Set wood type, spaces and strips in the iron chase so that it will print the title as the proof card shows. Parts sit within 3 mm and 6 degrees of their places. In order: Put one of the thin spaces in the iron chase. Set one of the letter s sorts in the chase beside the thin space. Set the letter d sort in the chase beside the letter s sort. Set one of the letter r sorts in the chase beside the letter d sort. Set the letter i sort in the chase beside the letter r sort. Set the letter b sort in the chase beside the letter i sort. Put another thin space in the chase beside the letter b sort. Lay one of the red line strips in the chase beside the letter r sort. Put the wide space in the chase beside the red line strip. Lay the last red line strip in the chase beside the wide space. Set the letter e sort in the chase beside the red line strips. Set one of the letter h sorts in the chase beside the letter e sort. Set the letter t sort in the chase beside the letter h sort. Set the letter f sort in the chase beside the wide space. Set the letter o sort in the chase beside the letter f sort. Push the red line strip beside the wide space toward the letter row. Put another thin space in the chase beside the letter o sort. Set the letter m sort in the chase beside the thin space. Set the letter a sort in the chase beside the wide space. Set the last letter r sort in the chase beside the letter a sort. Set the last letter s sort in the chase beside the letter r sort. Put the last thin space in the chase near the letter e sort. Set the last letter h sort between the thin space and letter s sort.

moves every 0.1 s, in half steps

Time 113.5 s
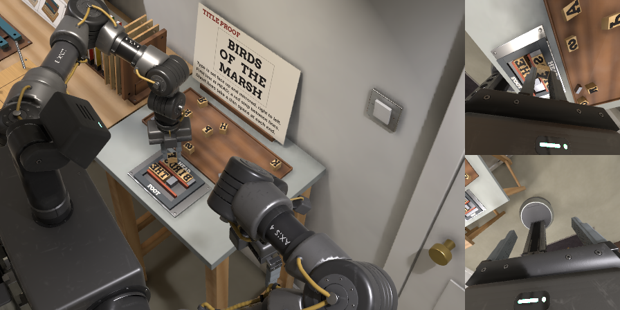C552 R515776402500600500551500414110e543701345 L465859527500600500599500514025e419765553

L519502401500402500500e582498479
L511508427500428500500e565500480
L507510458498458500500e540504485
L501512482498480500500
hold
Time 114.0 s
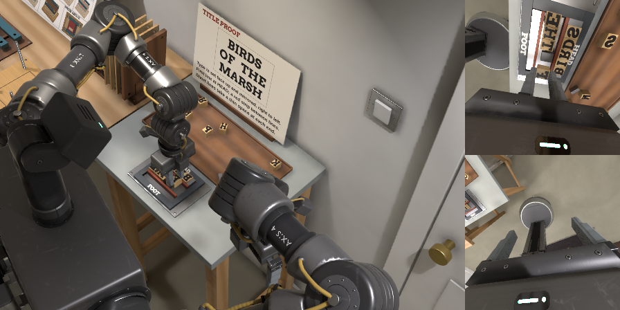C552 R515776401500600500551500414110e543701346 L468861508500600500572500569025e432766549

L500504500
hold
hold
hold
hold
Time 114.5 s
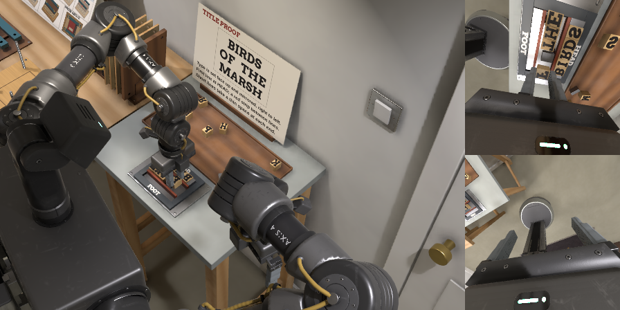C552 R515776402500600500551500414110e543701346 L468861508500600500572500570025e433766549

L498510500
L498520500
L498530500
L500532500
L498524502
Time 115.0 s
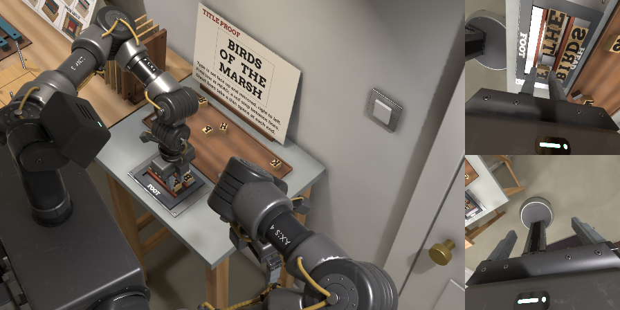C552 R515776402500600500551500414110e543701345 L468866508500600500572500570025e433770549

L495512505
L492504510
L491502508
L495502505
L496502503500500500510
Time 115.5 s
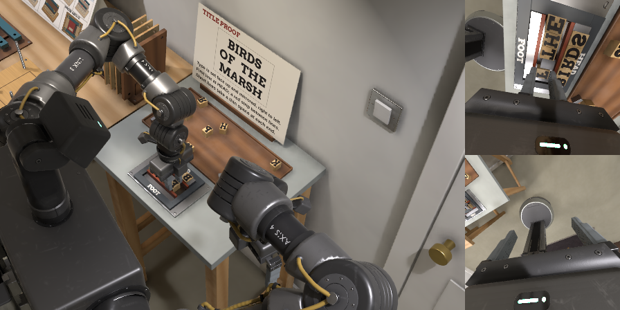C552 R515776402500600500551500414110e543701345 L467868510500600500572500570025e431771549

L498502502500500500504
hold
L500500500
hold
hold
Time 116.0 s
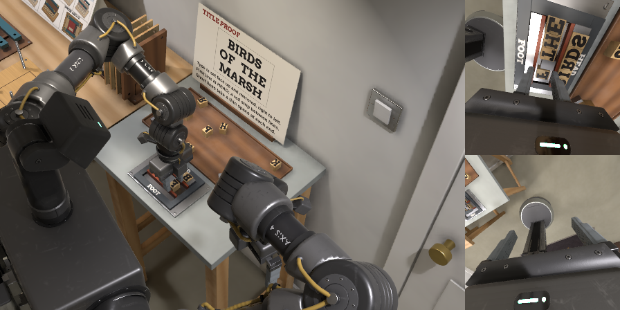C552 R515776402500600500551500414110e543701346 L467868510500600500572500570035e430771549

hold
hold
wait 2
L500496500
L502490500
L506476499
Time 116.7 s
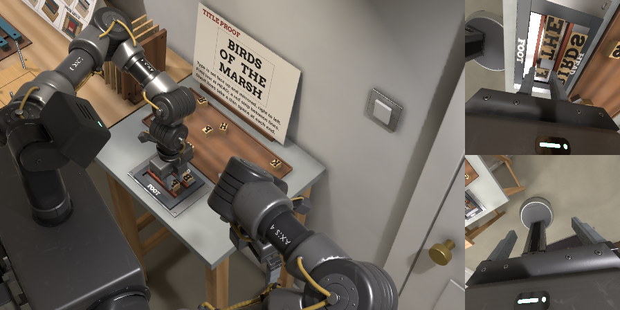C552 R515776402500600500551500414110e543701346 L467868510500600500572500570029e430771550

L516466497500496500500
L550468495500484500500
L588478494500472500504
L621490492500464500500e594490459
L639496491500458500500
